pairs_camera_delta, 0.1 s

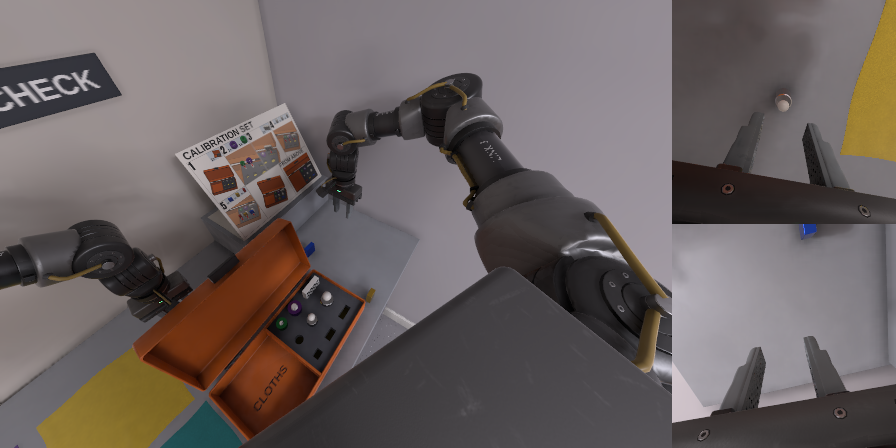R 23 -44 772, 0 67 75, -80 -45 40, 40. L -414 234 603, 0 67 74, -69 53 -48, 40. Base. Head -30 48. Camera 706, 0 -67 -74

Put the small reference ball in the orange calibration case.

R: position x=+0 y=+0 z=+0 | L: position x=+0 y=+3 z=+4 | base forward=+0 left=+0 turn_left=+0.0
